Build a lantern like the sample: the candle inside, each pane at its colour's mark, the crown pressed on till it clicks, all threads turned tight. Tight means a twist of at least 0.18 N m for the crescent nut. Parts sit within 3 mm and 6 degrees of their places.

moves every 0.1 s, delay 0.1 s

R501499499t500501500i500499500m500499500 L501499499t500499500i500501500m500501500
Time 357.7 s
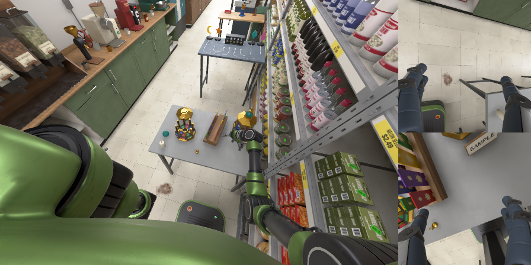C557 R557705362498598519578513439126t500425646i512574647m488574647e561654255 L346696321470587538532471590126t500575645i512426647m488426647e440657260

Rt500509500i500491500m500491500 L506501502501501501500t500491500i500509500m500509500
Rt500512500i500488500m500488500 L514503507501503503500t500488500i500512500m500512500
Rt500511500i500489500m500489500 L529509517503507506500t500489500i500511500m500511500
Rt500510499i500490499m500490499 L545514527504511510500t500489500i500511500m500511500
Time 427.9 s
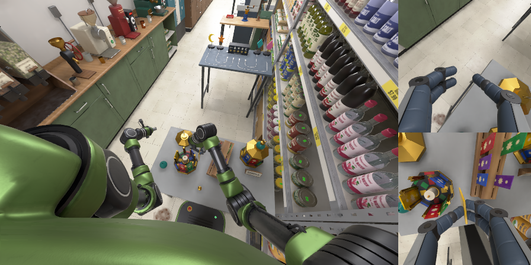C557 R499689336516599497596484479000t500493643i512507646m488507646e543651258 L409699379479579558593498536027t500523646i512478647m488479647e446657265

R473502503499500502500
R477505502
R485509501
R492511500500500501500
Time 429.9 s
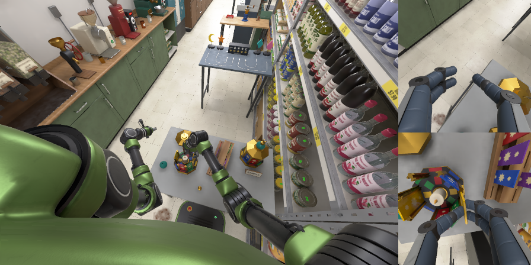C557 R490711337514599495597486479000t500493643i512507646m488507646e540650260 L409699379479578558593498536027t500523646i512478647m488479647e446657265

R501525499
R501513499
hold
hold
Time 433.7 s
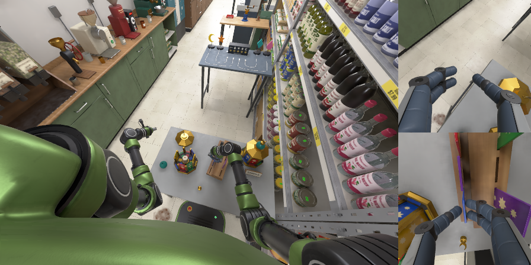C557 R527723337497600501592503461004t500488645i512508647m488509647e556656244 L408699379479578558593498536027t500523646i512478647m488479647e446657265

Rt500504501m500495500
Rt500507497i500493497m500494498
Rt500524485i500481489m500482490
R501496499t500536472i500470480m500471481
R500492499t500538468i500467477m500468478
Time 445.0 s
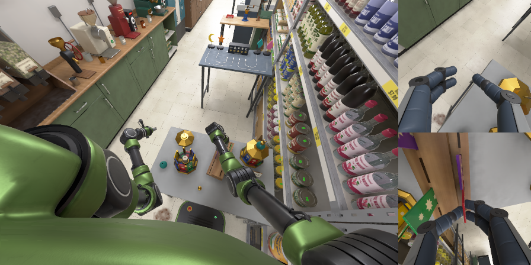C557 R538718364504598520407496536000t500493643i512506646m488506646e543641279 L408699379479579558593498536027t500523646i512478647m488479647e446657265

R489452499504472502500m500467478
R485447500505463502500
R482445500505456502500
R479446500504453502500
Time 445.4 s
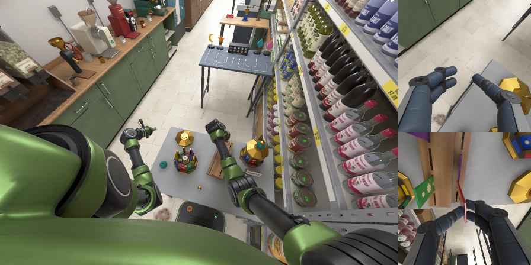C557 R534703365494597524400493504000t500493643i512507646m488506646e545647269 L408699379479578558593498536027t500523646i512478647m488479647e446657265

R475451501503451501500
R470460503502451501500
R462473504500451501500
R454483506499451501500t500535474i500467478m500467477
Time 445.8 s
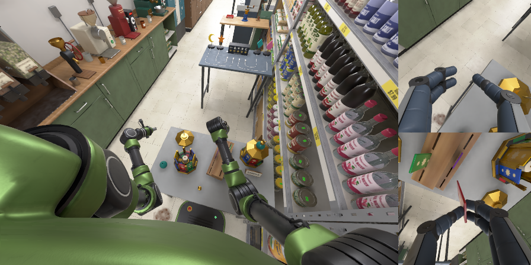C557 R525690366481596519412492454000t500493643i512507646m488506646e546649265 L408699379479578558593498536027t500523646i512478647m488479647e446657265

R448491507497451500500
R445496507496451500500
R444498507495452500500
R447499506495454500500
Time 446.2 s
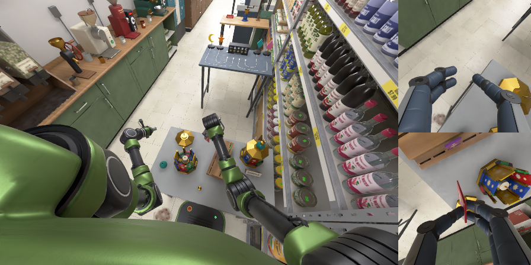C557 R508688367475597503446489416000t500493643i512506646m488506646e542646271 L408699379479578558593498536027t500523646i512478647m488479647e446657265

R456499505495462500500
R467499503496471500500
R480498501498482500500
R490498500
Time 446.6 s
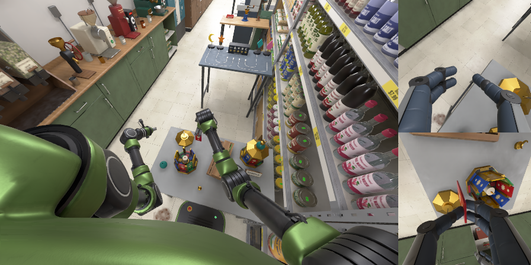C557 R496688369477597489479485403000t500493643i512506646m488506646e537641277 L409699379479579558593498536027t500523646i512478647m488479647e446657264

hold
hold
hold
R493500493500500501500
R485500487
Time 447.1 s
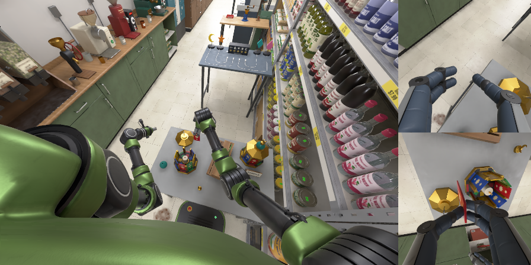C557 R495688369478597489482485403000t500493643i512506646m488506646e537640278 L409699379479578558593498536027t500523646i512478647m488479647e446657265

R472500478499499501500
R463500472499498501500
R461500470499498501500
R464502473499498501500t500534475i500467477m500466476
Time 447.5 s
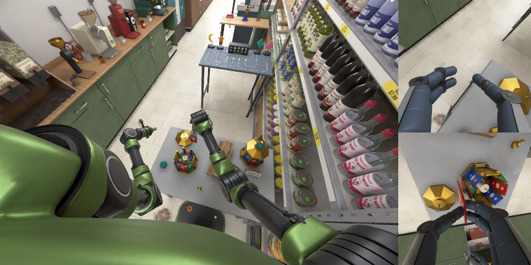C557 R486688362477596488483484403000t500493643i512506646m488506646e534642274 L408699379479579558593498536027t500523646i512478647m488479647e446657265

R474505480
R484508487499499501500
R493512493
R497514496
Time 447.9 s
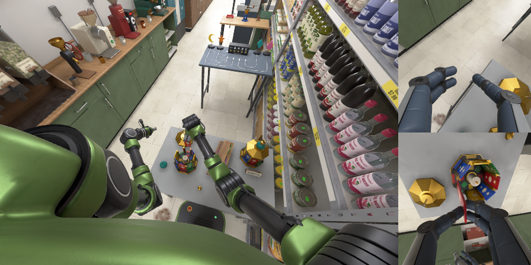C557 R478690357476596487485483403000t500493643i512506646m488506646e532642272 L409699379479578558593498536027t500523646i512478647m488479647e447657265

R499514497
R500512498
R501510498
R501508499
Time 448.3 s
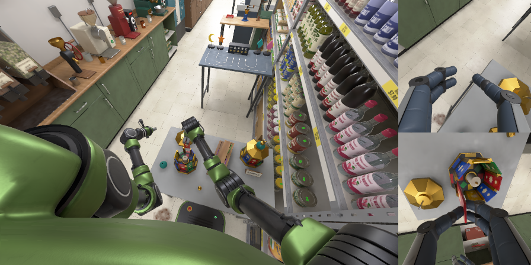C557 R478695356476596486485482403000t500493643i512506646m488506646e532643272 L409699379479578558593498536027t500523646i512478647m488479647e446657265

hold
hold
hold
hold
